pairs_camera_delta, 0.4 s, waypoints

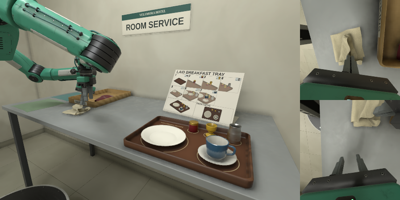R -343 -13 871, 0 97 25, 18 -24 95, 39. L -443 20 1025, -23 97 2, 67 14 72, 2. Base. Camera 335, 0 -97 -25

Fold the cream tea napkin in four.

R: position x=+0 y=+0 z=+0 | L: position x=+21 y=+18 z=+17 rotation rx=-4.5 ry=-1.0 rz=+4.1 grip=+4 | base forward=+0 left=+0 turn_left=+0.0
